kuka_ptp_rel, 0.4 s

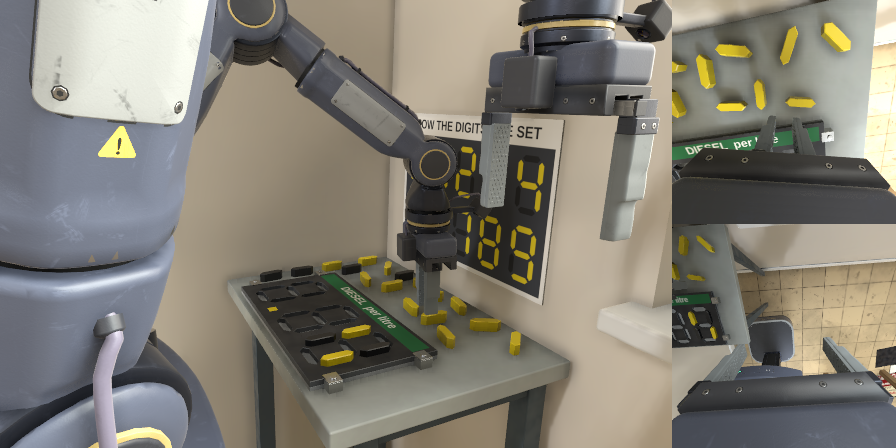R joints -24 13 -5 91 -18 83 22, 422 -170 277, 0 0 -100, 0 -100 0, 110. L joints -13 46 -4 86 -23 51 9, 540 132 53, 5 1 -100, -28 -96 -2, 23. Torso joints 535. Base. Camera 102 -439 360, 42 87 -25, 90 -44 0

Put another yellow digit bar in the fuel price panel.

R: PTP_REL {A1 -0.05, A2 -0.12, A3 0.02, A4 0.12, A5 -0.02, A6 -0.01, A7 0.06}
L: PTP_REL {A1 2.32, A2 12.75, A3 3.68, A4 -22.51, A5 -1.12, A6 7.35, A7 -13.93}
